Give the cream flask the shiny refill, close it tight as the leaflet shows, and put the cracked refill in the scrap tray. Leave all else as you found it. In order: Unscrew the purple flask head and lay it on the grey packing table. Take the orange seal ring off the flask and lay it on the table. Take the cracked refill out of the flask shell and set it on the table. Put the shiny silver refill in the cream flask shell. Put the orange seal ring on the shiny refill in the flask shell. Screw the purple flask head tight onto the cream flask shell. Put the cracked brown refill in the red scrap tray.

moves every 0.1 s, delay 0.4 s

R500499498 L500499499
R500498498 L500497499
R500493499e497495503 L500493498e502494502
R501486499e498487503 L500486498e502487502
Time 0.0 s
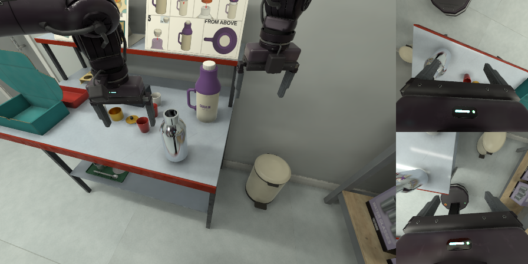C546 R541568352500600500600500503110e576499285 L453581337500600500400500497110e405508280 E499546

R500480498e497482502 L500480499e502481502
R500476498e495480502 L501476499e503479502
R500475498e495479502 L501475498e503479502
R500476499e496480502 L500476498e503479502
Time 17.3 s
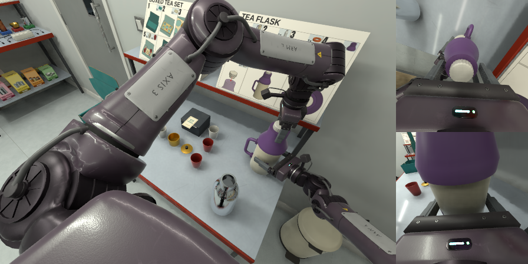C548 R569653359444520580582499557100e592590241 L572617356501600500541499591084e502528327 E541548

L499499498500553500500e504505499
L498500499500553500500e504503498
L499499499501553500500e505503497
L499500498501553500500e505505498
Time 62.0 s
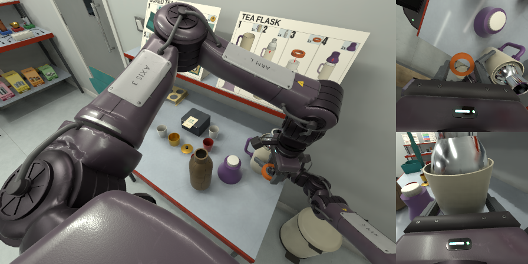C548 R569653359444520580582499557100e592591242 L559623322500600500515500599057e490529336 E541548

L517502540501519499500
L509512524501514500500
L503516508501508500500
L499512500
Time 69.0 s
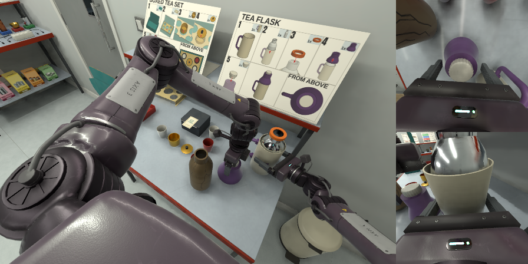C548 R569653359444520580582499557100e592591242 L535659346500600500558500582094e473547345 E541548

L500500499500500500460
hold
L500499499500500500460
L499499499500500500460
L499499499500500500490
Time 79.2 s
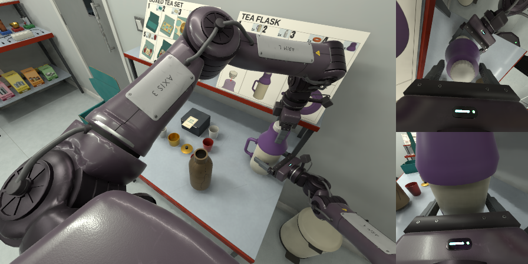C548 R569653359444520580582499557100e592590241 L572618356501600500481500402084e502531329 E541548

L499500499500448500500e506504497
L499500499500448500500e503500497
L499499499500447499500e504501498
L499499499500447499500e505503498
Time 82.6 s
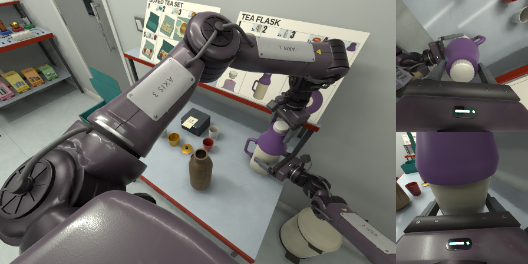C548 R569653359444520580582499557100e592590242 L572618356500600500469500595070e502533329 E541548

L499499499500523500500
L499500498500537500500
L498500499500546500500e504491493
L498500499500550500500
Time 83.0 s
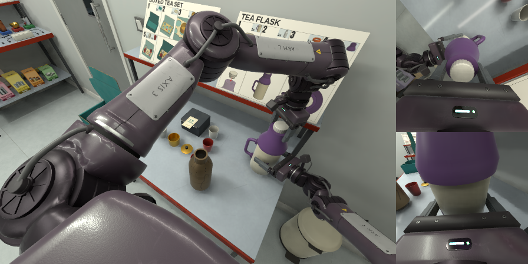C548 R569653359444520580582499557100e592590241 L572618356500600500474500596069e502533330 E541548

L498500499500552500500e504499496
L499500499500552500500e504504498
L499500499501552500500e504504499
L499500499501552500500e504503498
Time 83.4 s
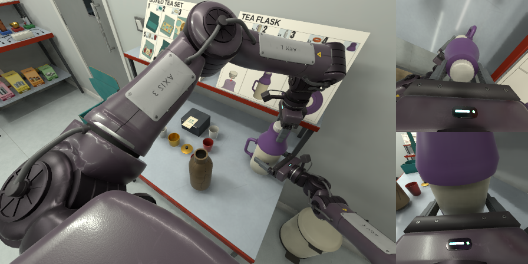C548 R569653359444520580582499557100e592590242 L572618356501600500532500595069e502529328 E541548

L499500500501552500500e504504499
L499500500501553500500e504504499
L499500500501553500500e503504499
L499500500501552500500
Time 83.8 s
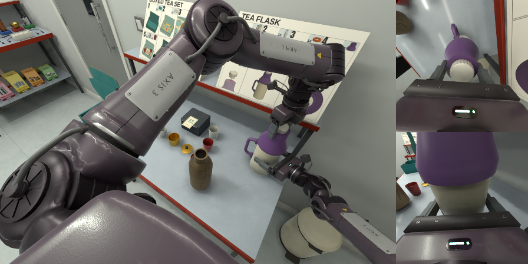C548 R569653359444520580582499557100e592590242 L572618355500600500591500542069e502528328 E541548

L499500500501552500500e504502498
L499500499501552500500e502505500
L499500500500552500500e503505499
L500500499500553500500e505503497
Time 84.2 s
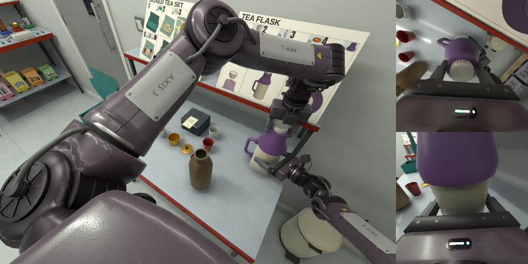C548 R569653359444520581582500557100e592590242 L572618355500600500593500463069e503528328 E541548

L500500499501553500500e504503498
L500500499501552500500e504503498
L500500499500550500500e503503498
L500500499501547500500e504503498
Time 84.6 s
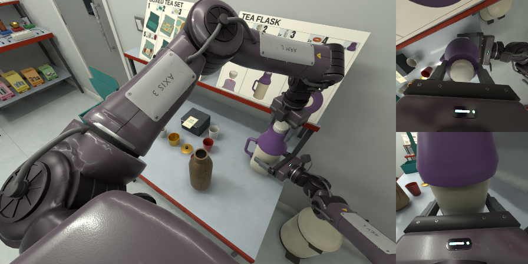C548 R569653359444520581582500557100e592590242 L572618356500600500538500407069e502528328 E541548

L500500499501541500500
L500500499501532499500e503502499
L500499498501523499500
L499499498500516500500e504505499
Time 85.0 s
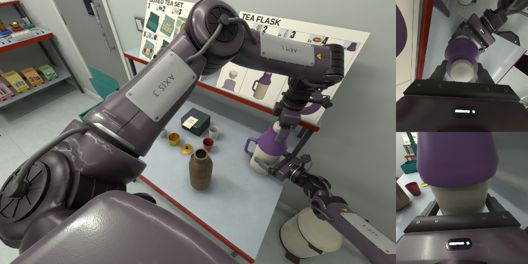C548 R569653359444520581582500557100e592590242 L572618356500600500462500408069e503528328 E541548

L499499498500510500500
hold
hold
L498499499500505500500
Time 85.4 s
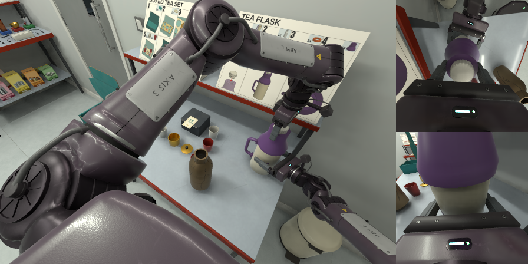C548 R569653359445520581583499556100e592590241 L572618356500600500427500432069e503528327 E541548

L498499499500508500500
L499499499500510500500
L499500499500510500500
L499500499500508500500
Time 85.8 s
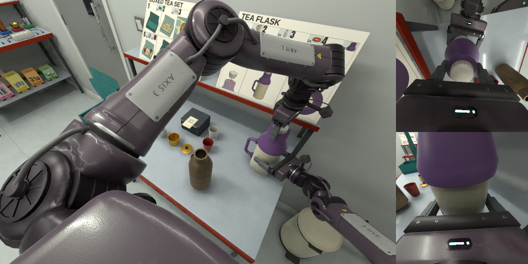C548 R569653359446520582583499555100e592590241 L572618356500600500424500435068e502529328 E541548

hold
hold
R498501497499497499514 L498500498501504500515
hold
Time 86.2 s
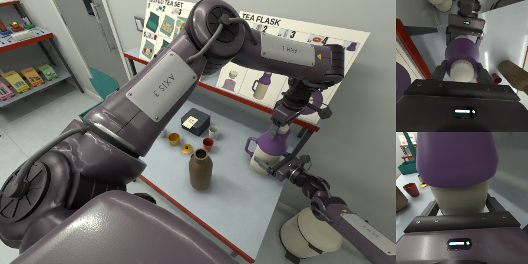C548 R570653359446520582584500555099e592590241 L572618356500600500419500441069e503528327 E541548

hold
hold
R498498499
R498497499501498500500
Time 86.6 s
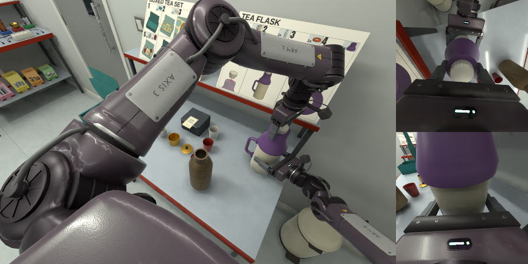C548 R569653359447520582584500555099e593590241 L572618356500600500418500442069e503528327 E541548

R499498498 L498497499
R501498494 L499492499
R504497489 L499486499
R511497482 L499473498500499500500
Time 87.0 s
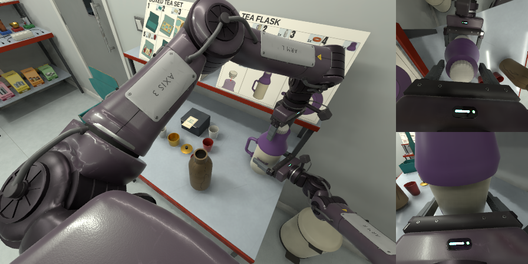C548 R569653359445521581582500557110e592590241 L572619355500600501417500444084e502528327 E541548

R516497475 L496462497500497500500
R521495467 L484463494500487500500
R523490462 L469471490499477500500
R519478463 L454488486499475500500
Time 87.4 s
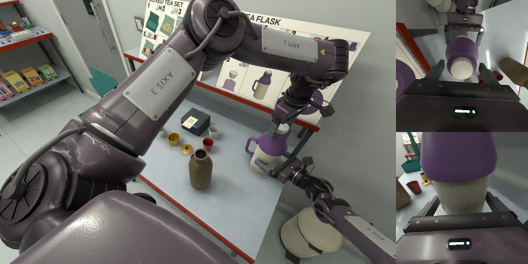C548 R571653355444520580582500557110e594590239 L572614355500600500417500445084e502526326 E541548

R512463467e527466472 L444505485500476500500e446496523
R501451477 L440513484500477500500e446498518
R492443486 L441513483499477500500e447503514
R489441489 L442513482499477500500
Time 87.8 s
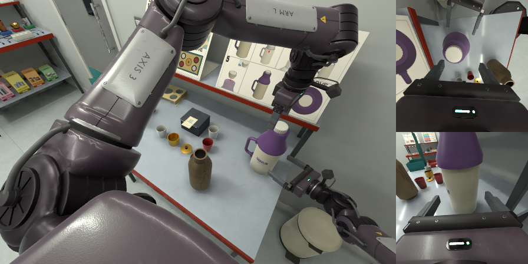C548 R580650341445520581582500557110e604585229 L562600353500600500432501426084e493517328 E541548

R490441489 L443513482500477500500
R490441489 L444513482500477500500
R490442489e503468480 L444513483499477501500
R491444489e501469481 L446513483499478501500
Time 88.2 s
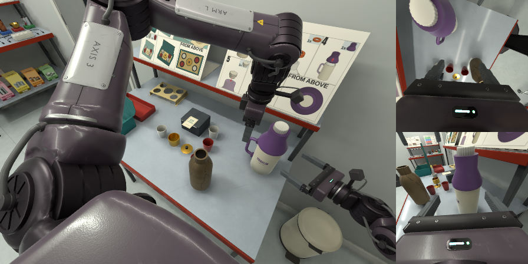C548 R581628332445520581582499557110e615567216 L537605345501600500463501407084e467516337 E541548

R491450490 L453513485500480500500e458521494
R493463493 L470515490500486500500e475514496
R496475496 L487514496500492501500
R500490497 L497509499500496501500
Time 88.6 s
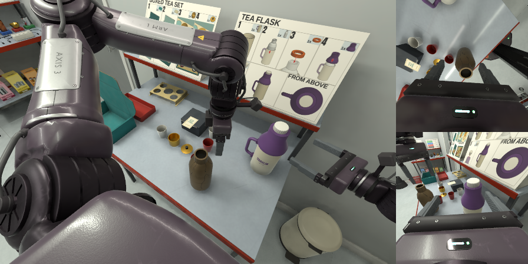C548 R577602327444520581582499557110e619552205 L513611338501600500498500400084e443524339 E541548

L501503499
hold
hold
hold
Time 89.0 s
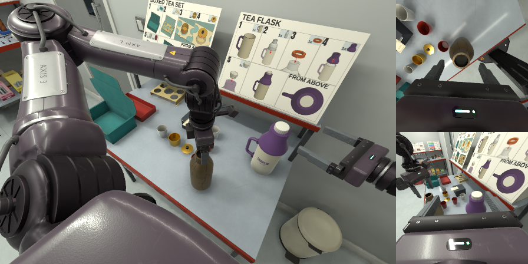C548 R575588325444521581582499557110e620543198 L502618335501600500517500401084e431531337 E541548

hold
L499504499
L500509500
L500516500
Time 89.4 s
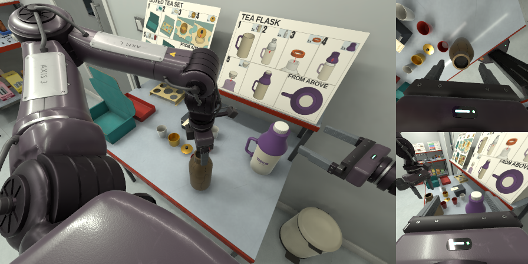C548 R575588325444520580582500557110e619543197 L502618335501600500517500402084e430531337 E541548

R499499499 L499520499
L498517499
L499511499
L499505498
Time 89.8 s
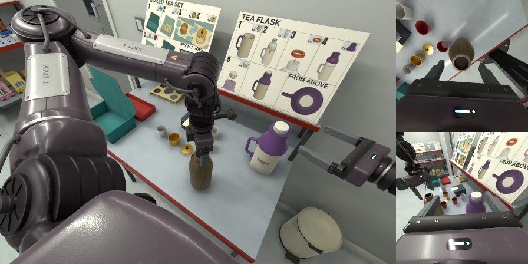C548 R575588325444520580582500557110e619543198 L502621335501600500517500401084e430532338 E541548

hold
L500499499
hold
L500499499500500500460
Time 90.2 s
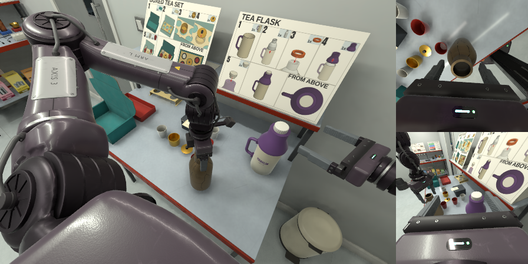C548 R575588325444520580582500557110e619543197 L501628335500600500517500401084e431534339 E541548

L499499499500500500460
L499499499500500500460
hold
L500499498500500500470
hold
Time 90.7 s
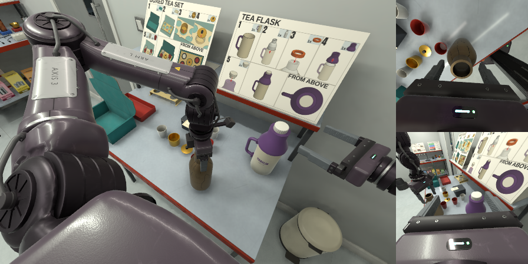C548 R575588325444520580582500557110e619543197 L501628335501600500517500401084e432534339 E541548

hold
hold
L499499499500500500495
L499494499
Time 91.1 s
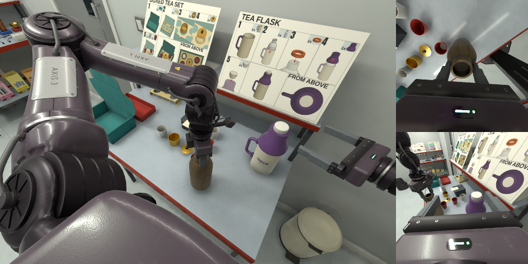C548 R575588325444520580582500557110e619543197 L501628335501600500517500401046e432534339 E541548

L499487499
L500478499
L500473499
L500476499
L499483499e500492497
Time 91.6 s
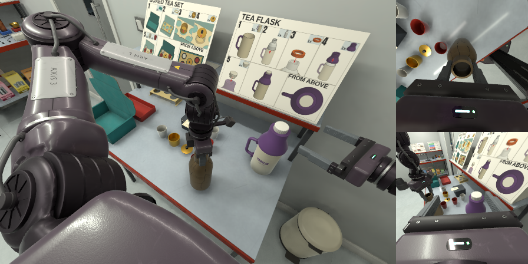C548 R575588325444520580582500557110e619543197 L501626335500600500517500401046e431534339 E541548

L499491499
hold
hold
hold
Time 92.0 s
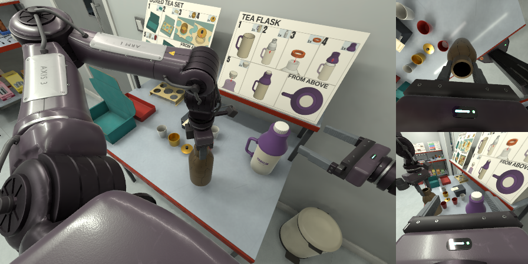C548 R575588325444520580582500557110e619543197 L501616335501600500517500401046e429532337 E541548

hold
L500499498
L501499498
hold
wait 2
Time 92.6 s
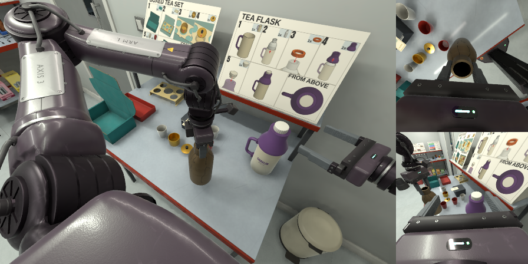C548 R575588325444520580582500557110e619543197 L501615335500600500517500401046e429530337 E541548

L501489500500498500500
L504479503500495500500
L515470511500491500500e516477498
L528464521500489500500e529466497
L537463528501487500500e538462494
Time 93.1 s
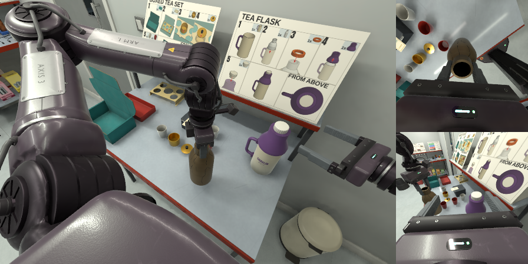C548 R575588325444520580582500557110e619543197 L502615335500600500517500401046e429530337 E541548

L541464530501486500500e543466493
L541463531501486500500e547469490
L539464531501487499500e549475489
L537465530501487499500e550478486
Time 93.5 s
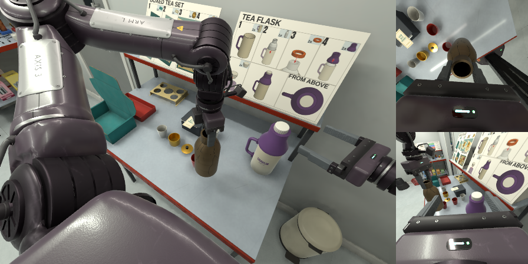C548 R575588325444520580582499557110e619543197 L509603341500600499529499404046e436522336 E541548

L534468527501488500500e552483484
L527475520501491499500e543492488
L517484513501494499500
L506492506
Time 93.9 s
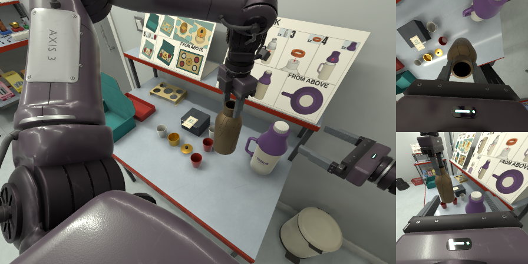C548 R575588325444520580582500557110e618543197 L526587355500600499549499413046e455507331 E541548

L499497501
hold
hold
L499499499
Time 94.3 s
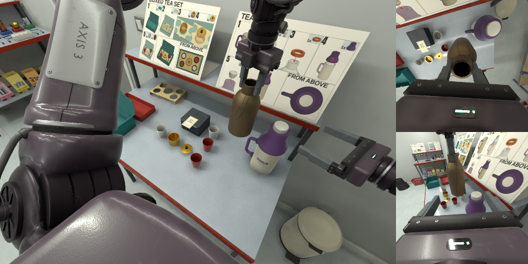C548 R575588325444520580582500557110e618543197 L539577364501600500561500421046e471503326 E541548

hold
B500502500
B500507501
B500514502
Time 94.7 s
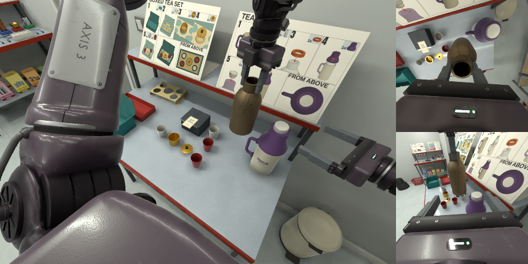C548 R575587325444520580582499557110e619543197 L539576365501600500561500421046e473502326 E541548

B499522503
B498530503
B498537504
B498542505
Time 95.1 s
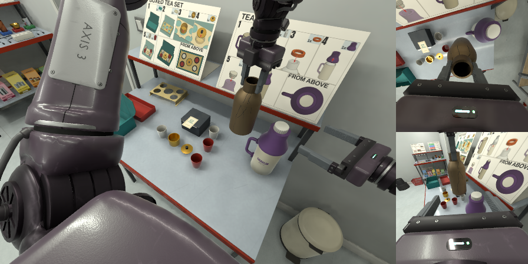C548 R574588325444520580582500557110e617543198 L539576365500600500561500421046e472503326 E541548

B498547506
B498552506
B498556506
B497559506
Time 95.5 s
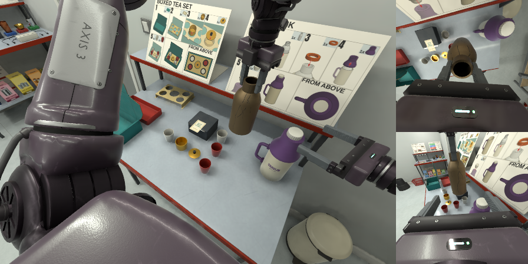C548 R574588325444520580582500557110e618543198 L539576365501600500561500421046e471503327 E541548

B497561507
B497563507
B497564508
B497563507
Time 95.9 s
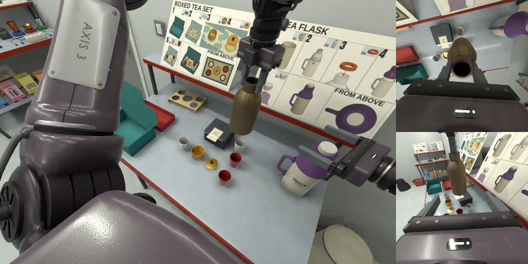C548 R575588325444520580582500557110e618543197 L539576365501600500561500421046e472503326 E541548

B497561507
B497559507
B497556506
B498552506
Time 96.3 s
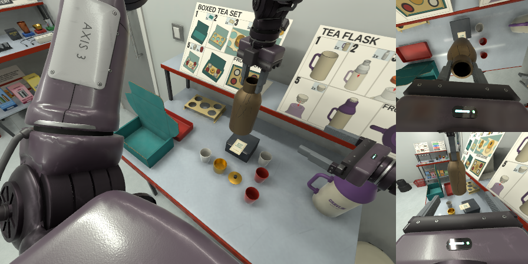C548 R575587325444520580582500557110e618543197 L539576365501600500561500421046e472502326 E541548

B498547506
B498542505
B499536504
R501499497500500500500 B499529503
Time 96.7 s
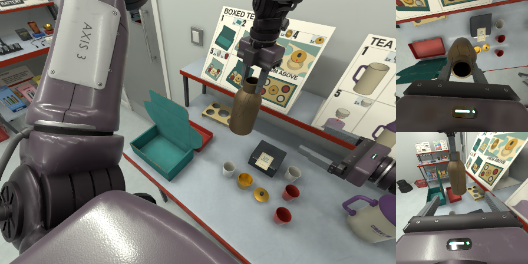C548 R575588325444520580582500557110e619543197 L539576365501600500561500421046e473502325 E541548

B499522502
R502499496 B499515502
B500507501
hold
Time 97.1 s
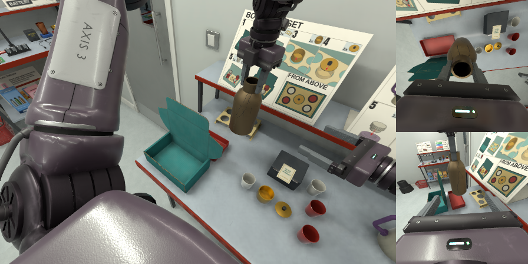C548 R575587325444521580582499557110e619543196 L539576365501600500561499421046e473502325 E541548

hold
hold
hold
hold
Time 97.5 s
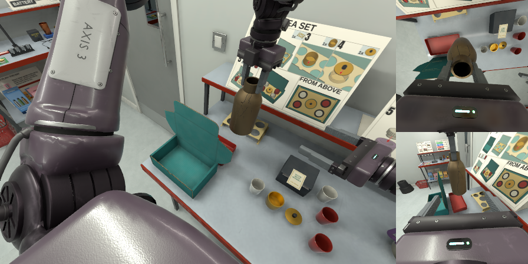C548 R575587324444521580582500557110e619543196 L540576365501600500561499421046e474502325 E541548

hold
hold
hold
hold
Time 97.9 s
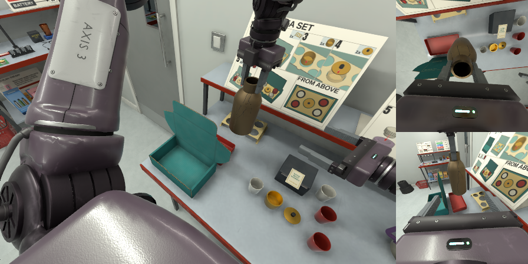C548 R575588325444520580582500557110e618543197 L539576365501600500561500421046e472503326 E541548

L495505502500499500500
L488514506500497500500
L479526512500495500500
L472536517500494500500
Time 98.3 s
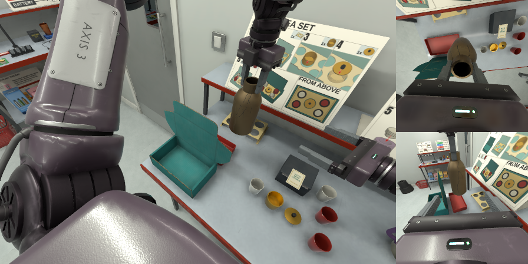C548 R575587325444521580582500557110e618543197 L539576365501600500561500421046e473502326 E541548

L468542520500493500500
L469544520500493500500
L475545516500493500500
L482544510500493501500e494529516
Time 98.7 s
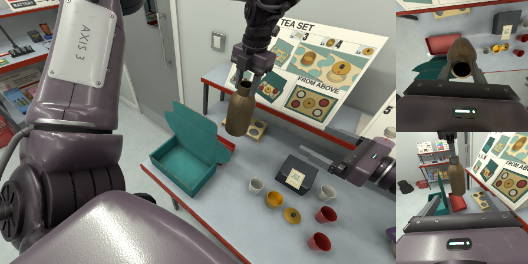C548 R575587325444520580582500557110e618543197 L535583368501600501564500424046e468505330 E541548

L490533504500495501500e498527514
L496521500500497500500e501520509
L499508498
hold
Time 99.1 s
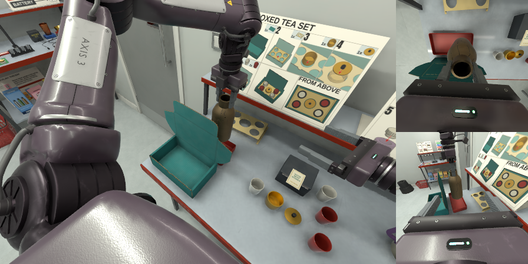C548 R575587325444521580582500557110e619543197 L522603377501600500572500431046e460515336 E541548

L500497498
hold
L500500499
L500502498
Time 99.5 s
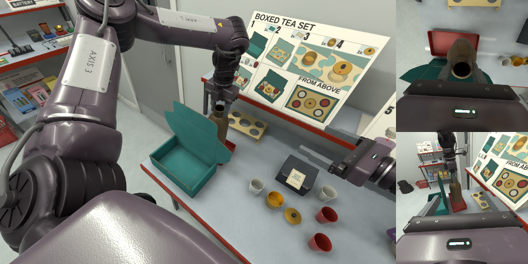C548 R575587325444521580582500557110e618543196 L519614378500600500576500435046e457524340 E541548

L499506497
L499513497
L499520498e505515506
L499521498e505518507
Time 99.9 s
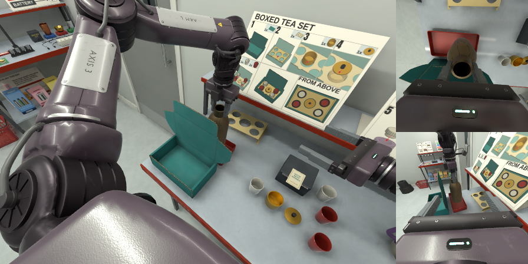C548 R575587325444521580582500557110e619543197 L520614378500600500576500435046e457524341 E541548

L499519499e505515505
L500512499
L499505498
L499501498500500500504
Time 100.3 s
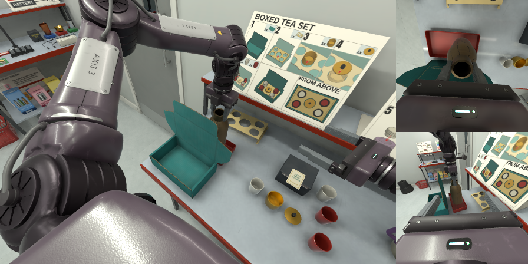C548 R575587325444521580582500557110e618543197 L520620378500600500576500435046e458527342 E541548

hold
hold
hold
hold
